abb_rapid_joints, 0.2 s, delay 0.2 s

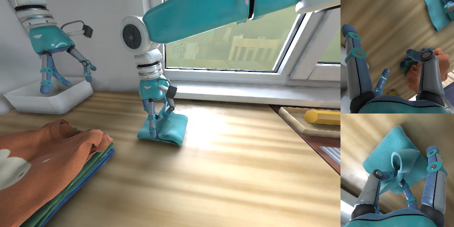R joints 87 3 -88 54 88 -83 -11, 466 29 42, -4 -15 -99, 19 97 -16, 6, tips 0 -11 122, 78 0 121, 0 8 120, -79 0 121. L joints 87 64 -91 91 -71 66 -53, 508 269 143, -1 -20 -98, -4 -98 20, 55, tips 0 34 124, 93 0 111, 0 -34 123, -95 0 110. Torso joints 399. Base. Head 0 35. Camera 165 0 267, 82 0 -58, 0 -100 0
T_ROB_R: MoveAbsJ [86.5,3.3,-87.8,54.5,88.4,-82.7,-10.5], vmax, fine, tool0;
T_ROB_R: g_MoveTo 5.5;
T_ROB_R: Set_thumb [0.0,-11.0,121.9];
T_ROB_R: Set_index [77.9,0.0,120.7];
T_ROB_R: Set_middle [0.0,7.9,119.8];
T_ROB_R: Set_ring [-78.5,0.0,120.6];
T_ROB_L: MoveAbsJ [87.0,63.7,-91.1,90.8,-71.5,66.3,-53.2], vmax, fine, tool0;
T_ROB_L: g_MoveTo 54.9;
T_ROB_L: Set_thumb [0.0,34.2,123.6];
T_ROB_L: Set_index [93.3,0.0,111.1];
T_ROB_L: Set_middle [0.0,-34.1,123.4];
T_ROB_L: Set_ring [-95.1,0.0,109.6];
Set_torso [398.6];
Set_base [0.0,0.0,0.0];
Set_head [0.1,35.1];

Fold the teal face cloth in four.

T_ROB_R: MoveAbsJ [86.2,7.5,-87.9,60.8,88.6,-78.3,-8.4], vmax, fine, tool0;
T_ROB_R: g_MoveTo 36.2;
T_ROB_R: Set_thumb [0.0,-24.0,123.0];
T_ROB_R: Set_index [96.5,0.0,108.0];
T_ROB_R: Set_middle [0.0,24.5,123.2];
T_ROB_R: Set_ring [-95.9,0.0,108.3];
T_ROB_L: MoveAbsJ [86.9,63.6,-91.1,90.7,-71.6,66.1,-53.2], vmax, fine, tool0;
T_ROB_L: Set_thumb [0.0,34.3,123.5];
T_ROB_L: Set_index [96.2,0.0,108.3];
T_ROB_L: Set_middle [0.0,-33.6,123.4];
T_ROB_L: Set_ring [-95.6,0.0,109.1];
Set_torso [399.9];
Set_head [0.1,35.2];
